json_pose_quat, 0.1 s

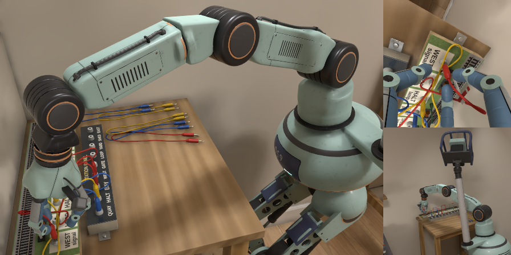R 674 221 89, 21 0 -98, 98 -4 21, 29, tips 0 -33 147, 15 9 146, -15 9 146. Base. Camera 557 744 612, -24 -80 -55, -96 29 0
{"arm": {"position": [0.674, 0.221, 0.089], "rotation": [0.074, 0.718, 0.688, 0.075], "gripper": 0.029, "thumb": [0.000, -0.033, 0.147], "index": [0.015, 0.009, 0.146], "middle": [-0.015, 0.009, 0.146]}, "base": [0.000, 0.000, 0.000]}

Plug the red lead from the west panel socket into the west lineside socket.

{"arm": {"gripper": 0.023, "thumb": [0.000, -0.022, 0.147], "index": [0.014, 0.008, 0.146]}}
